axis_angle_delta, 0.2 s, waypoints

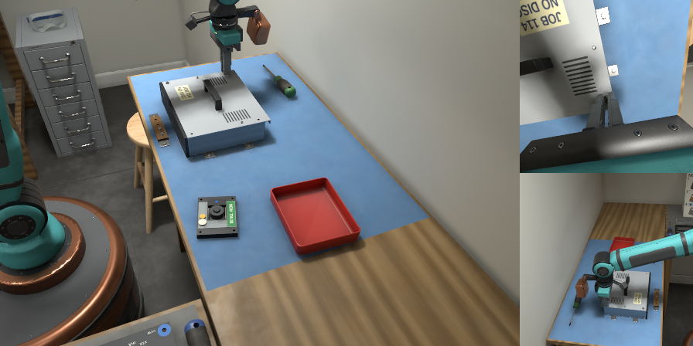R 679 -21 71, 0 0 -100, 14 99 0, 7. Camera 195 -957 633, 40 62 -67, 85 -52 3

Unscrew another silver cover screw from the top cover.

position: 0.0 0.0 0.0; rotation: 0.00 0.00 1.00 59.8; gripper: 0.1
